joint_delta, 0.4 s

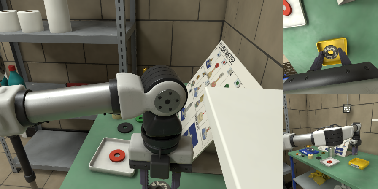R joints 64 97 -88 78 -83 93 -76, 786 -254 99, 1 0 -100, 100 0 1, 47. Torso joints 568. Base. Camera 786 -557 477, -10 88 -47, 99 11 -1

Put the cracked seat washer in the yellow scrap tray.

R502470474469473470464497 B500500500
